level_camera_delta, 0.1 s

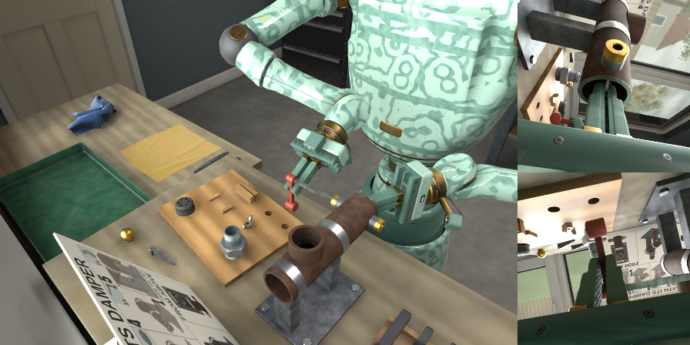R 45 506 594, -61 49 -62, 71 -1 -71, 7. L 167 480 499, -93 0 -36, 0 -100 1, 1. Base. Camera 609, -3 62 79, 100 5 0

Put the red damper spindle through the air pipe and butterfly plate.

R507499493500500500493 L500500500500500500499 B500500500
